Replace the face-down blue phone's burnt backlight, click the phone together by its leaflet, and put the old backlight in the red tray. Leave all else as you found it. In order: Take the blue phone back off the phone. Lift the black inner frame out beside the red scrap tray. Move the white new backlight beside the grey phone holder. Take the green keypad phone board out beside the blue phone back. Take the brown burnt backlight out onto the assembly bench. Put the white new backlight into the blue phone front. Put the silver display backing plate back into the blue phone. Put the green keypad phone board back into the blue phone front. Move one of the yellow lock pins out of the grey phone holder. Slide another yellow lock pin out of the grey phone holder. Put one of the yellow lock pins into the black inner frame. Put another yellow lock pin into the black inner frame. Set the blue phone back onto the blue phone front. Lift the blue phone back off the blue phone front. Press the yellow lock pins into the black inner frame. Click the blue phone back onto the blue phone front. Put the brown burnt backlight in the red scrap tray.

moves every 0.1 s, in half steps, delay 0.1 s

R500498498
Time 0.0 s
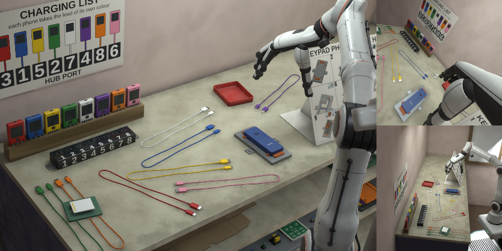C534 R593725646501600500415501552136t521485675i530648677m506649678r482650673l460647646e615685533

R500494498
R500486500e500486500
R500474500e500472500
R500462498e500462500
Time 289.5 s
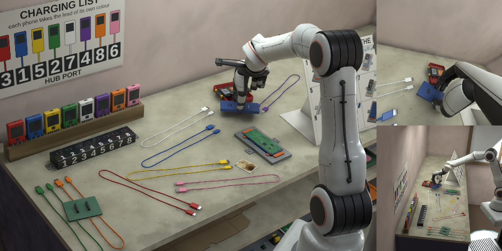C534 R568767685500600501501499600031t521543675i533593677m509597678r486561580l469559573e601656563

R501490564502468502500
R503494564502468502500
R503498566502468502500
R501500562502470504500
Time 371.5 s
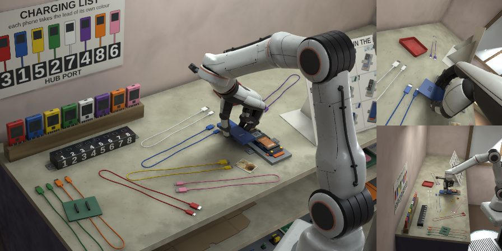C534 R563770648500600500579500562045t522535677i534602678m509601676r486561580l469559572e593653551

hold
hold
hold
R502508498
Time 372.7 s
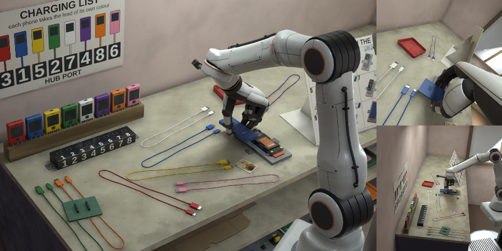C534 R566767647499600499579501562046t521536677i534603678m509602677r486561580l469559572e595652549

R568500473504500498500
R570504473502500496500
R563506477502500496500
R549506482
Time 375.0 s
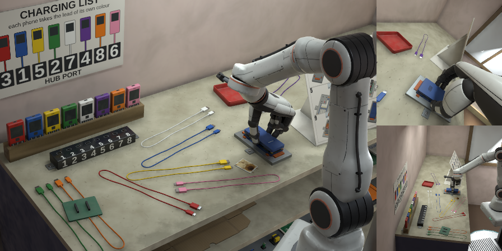C534 R585770642503600503577496564046t522536677i534603678m509602677r486561580l469559572e603648542

hold
R498502500
R500502498
R500502496
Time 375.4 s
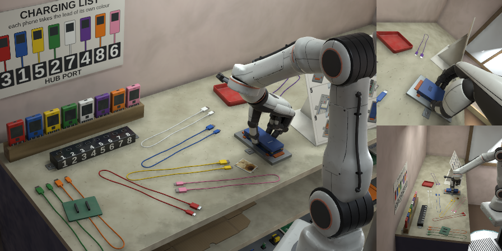C534 R585771642503600503577496564046t522536677i534603678m509602677r486561580l469559572e603649542

R502502496
R504502498
R504502500
hold
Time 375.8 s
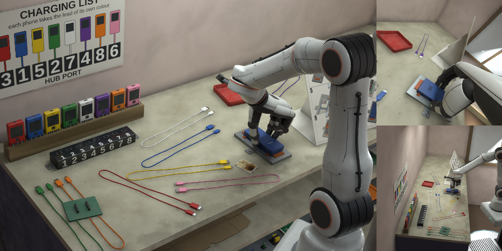C534 R585771642503600503577496564046t522536677i534603678m509602677r486561580l469559572e603649542

R502502502
R502504502
R500504500
hold
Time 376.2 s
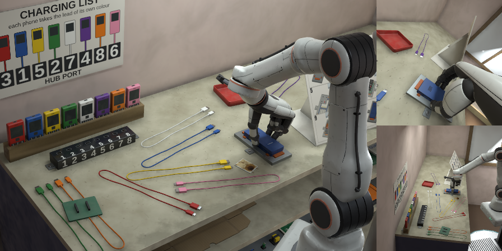C534 R585772642503600503577496564046t522535677i534603678m509602677r486561580l468559572e603649542

hold
hold
hold
hold
hold
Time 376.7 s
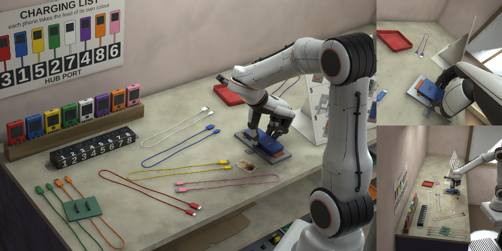C534 R585772642503600503577496564046t522536677i534603678m509602677r486561580l468559572e603649542

hold
hold
hold
hold
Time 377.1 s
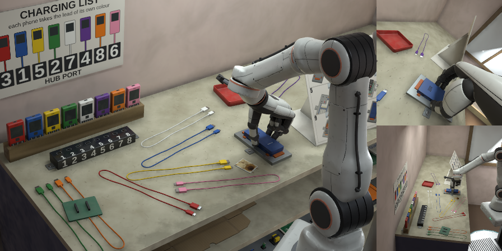C534 R585772642503600503577496564046t522535677i534603678m509602677r486561580l468559572e603649542

hold
hold
hold
hold
hold
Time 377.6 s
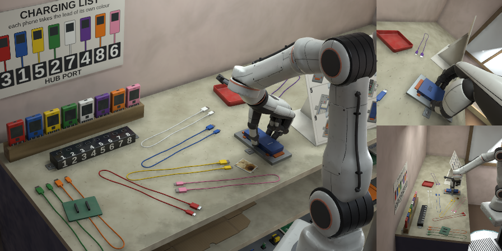C534 R585772642503600503577496564046t523535677i534603678m509602677r486561580l468559572e603649542

hold
hold
Rt503528492i498486497m499486496l501500500
Rt501508498i500496499m500496499l500500501
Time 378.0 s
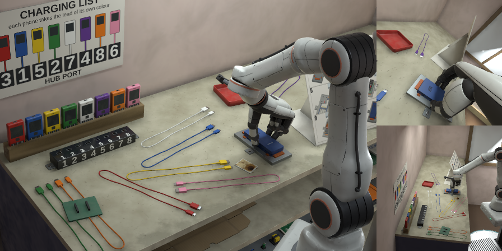C534 R585772642503600503577496564046t523535677i534603678m509602677r486561580l468559572e603649542

Rt500499500i500501500m500501500l501500500
Rt500499500i500502500m500501500l500500499
Rt500499500i500502500m500502500l500500499
Rt500498500i500502500m500502500
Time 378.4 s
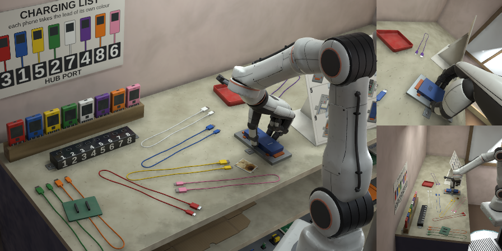C534 R585772642503600503577496564050t523533677i534605678m509604677r486561579l468559572e603649543

R500500498t500497500i500504500m500504500
Rt500497500i500502500m500503500
Rt500497500i500499500m500500499
Rt500496500m500497500r500499502l501498503
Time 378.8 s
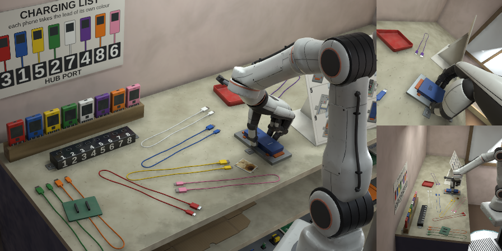C534 R585773642503600503577496564057t523530677i534608678m509608677r486561579l467559571e603649543

Rt499497500i500498500r500500505l501498504
Rt499499500m500499501r500498506l502498508
Rr500497509
Rr500497507l501500503
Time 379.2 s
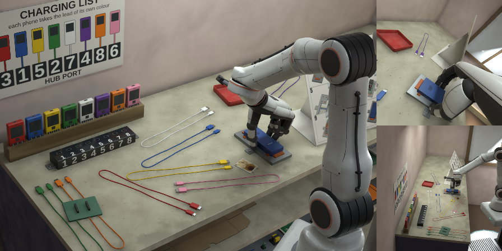C534 R585773642503600503577496564057t522527677i534606678m509605678r486560585l469556578e603649543

R500496500r500498505l500500502
R500488500r500500503l500500502
R500478500r500500503l500500502
R502476498l501500502
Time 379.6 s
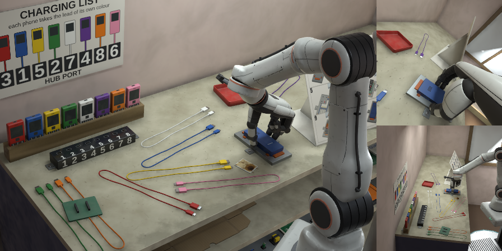C534 R585771642503600503577496564057t522527677i534606678m509605678r486557592l469556581e603649542

R502478498l501500502
hold
R500496500l500499501
Rl500499501
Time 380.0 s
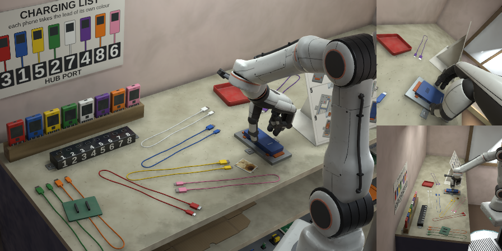C534 R585767642503600503577496564057t522527677i534606678m509605678r486557594l470556584e604648540

hold
Rt500504500i500496500m500497500
R496500500500502500500t500509500i500491500m500491500
R494500500500504500500t500512500i500488500m500488500
R496498500500504500500t500511500i499488500m500488500
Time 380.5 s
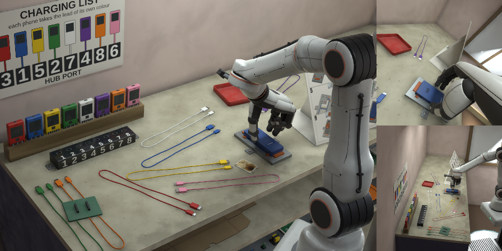C534 R585767642503600503578496563048t522532677i534601678m509601678r486557594l469555584e604648540

R500498500t500503499i499498499m500498499r500500499
Rt501514496i499493498m500494497r500500497l501501498
Rt499503500i500498500m500498500r499500500l501500500
Rt500506499i500496500m500496500r500500499l501500499
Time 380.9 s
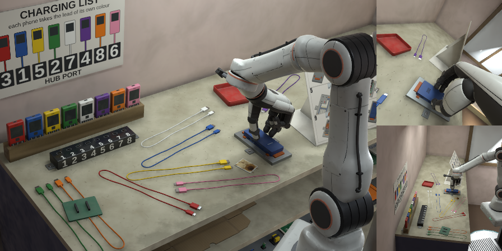C534 R584767642503600503579496562027t522543675i533591677m509591677r486557593l470556584e603648541

Rt499493502i501503501m500503502r500500501l500500501
Rt500499500i501500500m500500501l500500501
Rt501510497i499495498m500495498r500500498l500500499
Rt500500501i499500500m500499500r500500501l500500501
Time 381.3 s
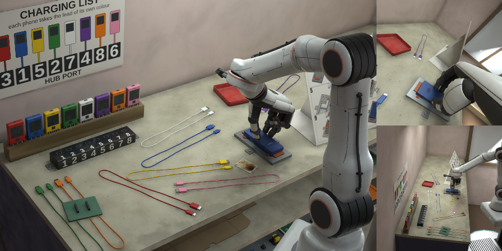C534 R584767642503600503579496562025t521544676i534590678m509590678r486557593l470556584e603648541

Rt500505499i499498500m500497499r500500498l501500499
Rt499493502i501503501m500503501r500500502l501500501
Ri501501501m500502501r500500501
Rl500500501
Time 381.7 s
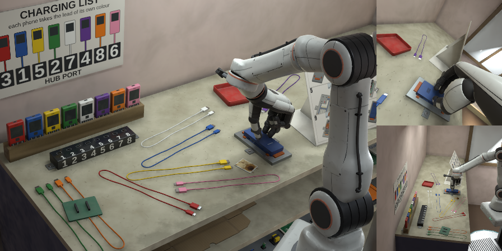C534 R584767642503600503579496562017t522549675i533587677m509587677r486557592l470556584e603648541

R500500500
R500506500
R500510500
R502514498
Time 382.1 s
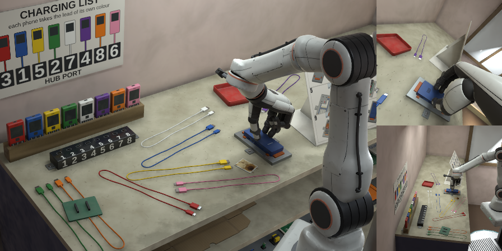C534 R584768642503600503579496562024t521544676i534589678m509589678r486557594l470556584e603648541

R502514498
R500520498i500501500
R500528498
R500532496
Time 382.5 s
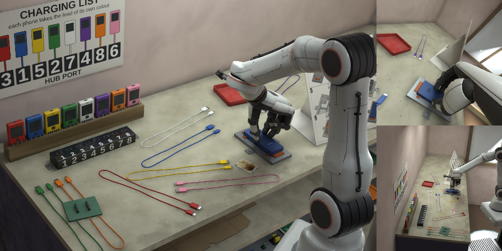C534 R584769643503600504579496562024t521543676i534588678m509588678r486557594l470556585e603649542

R500538496t501501500i500502501m500502501
R502542496i500503501
R502546496t501505499i500501500m500500501r500500499l500500499
Rt502509498i500498500m500497500r500500496l501500496
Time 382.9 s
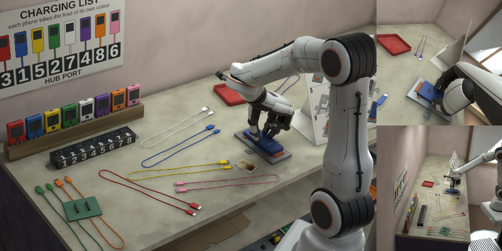C534 R584769643503600505579495562024t520543676i533588677m509588677r486557594l470556584e602649543

Rt503515496i500495499m500495498
Rt503521494i499492498m500492497r500500496l501501496
Rr500500496l501501496
Rr500500496
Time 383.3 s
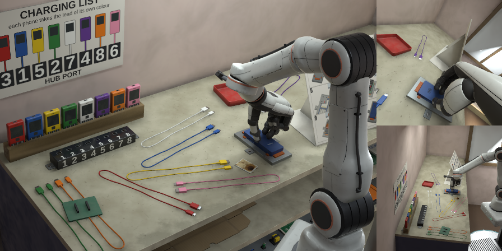C534 R584769643503600505579495561019t520545675i533589677m509582674r486557589l470556580e602649542

Rt503518495m500499500r500501496l500501497
Rt503517496i500492499m500500501r500501496l500501497
hold
R502536496t503514496i500494499m500502501r499501497l500501497
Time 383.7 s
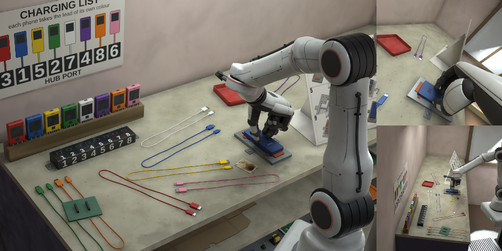C534 R584769643502600505579495561018t520546675i533589677m509580674r487558584l470558575e602649542

R502524496t503512497i500495499m500503501r499501497
R502514498t502508498i500496499m500504501r499502498l500501498
R502502498t502506499i500497500m500504501r500502498l500501499
R502498498t501504499i500498500m500503501r500502499
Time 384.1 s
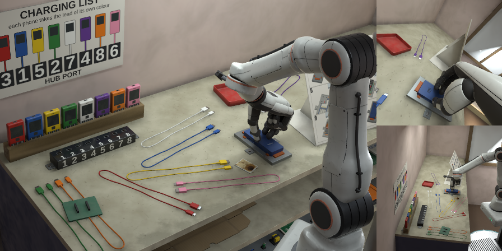C534 R584769642503600504579495561019t521546676i534589677m509584676r486559580l469559573e603649542

Rr500502499
Rt500502500m500501501r499501500
Rt500501500i500501501m500501501r500500501l501499501
Rr500499502l501499502
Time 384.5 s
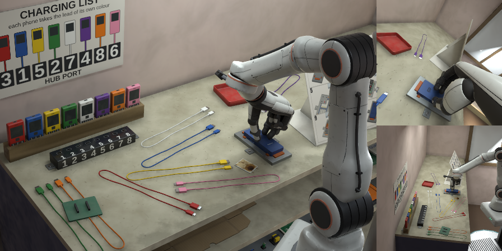C534 R584769642503600503579496562019t522547676i534587677m509586677r486561580l469560572e603649542

Rm500501500r500499502
Rt500499500i500503500m500502500r500499502l501499502
Rt500495500i500506500m500505500r500497504l501497504
Rt500491501i500508501m500508501r500498509l501498508
Rt500491501i500507501m500507501r500500506l500499507
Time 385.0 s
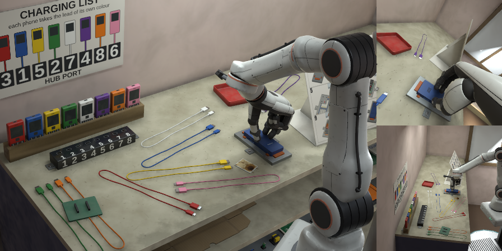C534 R584769642503600503579496562026t522544676i533591677m509591677r486557585l470556577e603649542

Ri500506501r500500506l500500505
Ri500505500
Rm500501500r500500503l501500502
Ri501503500m501501500
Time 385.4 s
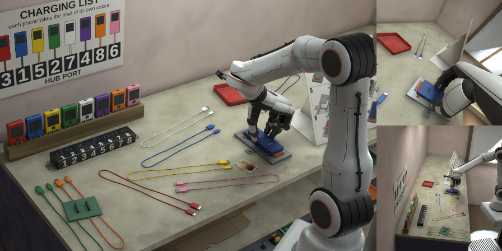C534 R584769642503600503579496562039t521536677i533597678m509596678r486557593l470556584e603649542

Ri501500500m501502500r500500501
R500498500i500498500
hold
R502496500
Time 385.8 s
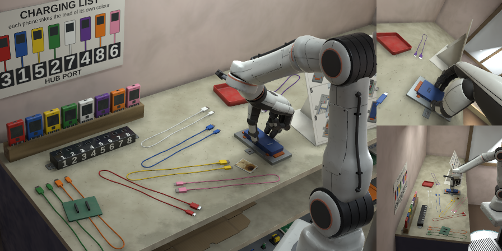C534 R584769642503600503579496562040t521536677i534597678m510597678r486557594l470556585e603649542

R502494500m499499500
R500492498
R500492498
R500490500
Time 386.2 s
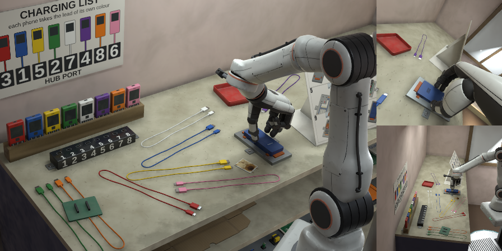C534 R584768642503600503579496562039t521536677i534596678m509597678r486557594l470556585e603648541

R500490500
hold
hold
hold
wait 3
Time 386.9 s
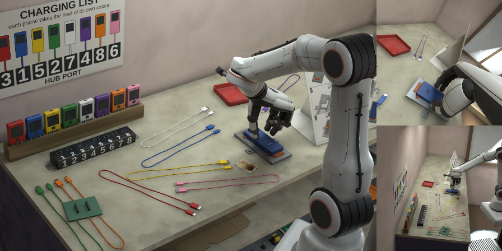C534 R584766642503600503579496562039t521536677i534596678m509597678r486557594l470556585e604648541

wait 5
R502504498t500506500i500496500m500495500
R504506496
Rt500506500i500495500m500495500
Rt500501500i500500501m501500500
Rt500508498i500496499m500496499r500500498l500500499
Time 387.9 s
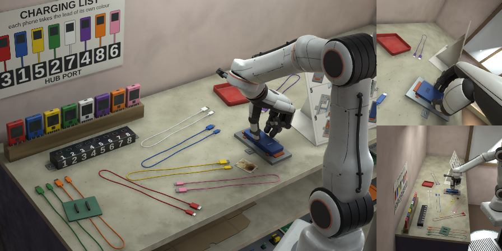C534 R584767642503600503579496562029t522542677i534592678m509591678r486557594l470556585e604648541

Rt500501500i500497500m500498500r499500500l500499500
Rt500506498i499496499m500497499r500500499l500500499
Rt500497501i500500501m500500501r500500501l500500501
hold
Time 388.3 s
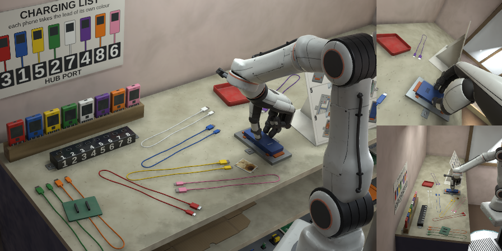C534 R584767642503600503579496562020t522547676i533588678m509589677r486557593l470556584e604648541

Ri501501500
hold
hold
R500504500
R500510500
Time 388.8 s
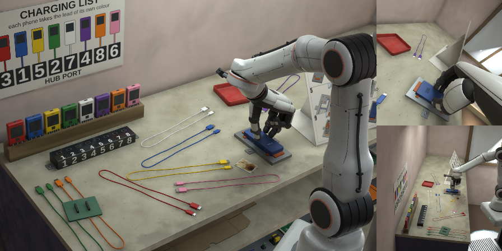C534 R584767642503600503579496562024t522544677i534589678m509589678r486557594l470556585e604648541

R502512498
R502512498
R500516498
R500522498m500501500
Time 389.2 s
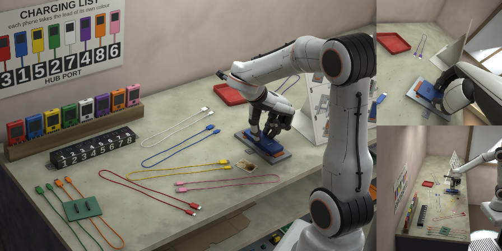C534 R584769642503600503579496562024t521543677i534589678m509588678r486557594l470556585e603648542

R500528498i500500501
R500532496t500501500i500501501
R500540496i500501501m501502501
R500546496
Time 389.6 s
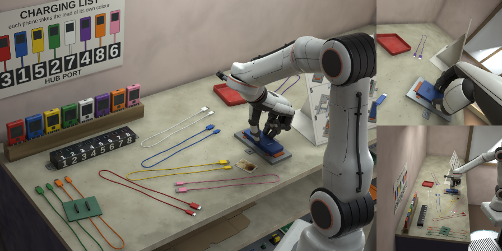C534 R584769642503600505579495561024t521543677i533588677m509588677r486557594l470556585e603648542

R502550496
R502554496m500503502
Rt502502500i501502502
hold
